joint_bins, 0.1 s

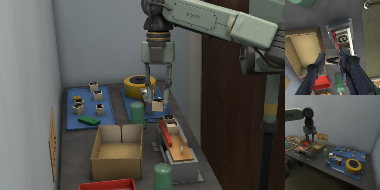R joints -78 109 65 128 69 103 59, 572 90 159, 8 19 -98, -92 39 0, 29. Torso joints 587. Base. Camera 881 1225 649, -21 -90 -38, -97 24 -4

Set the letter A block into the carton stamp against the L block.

119 126 129 130 130 129 124 41 128 128 128 128
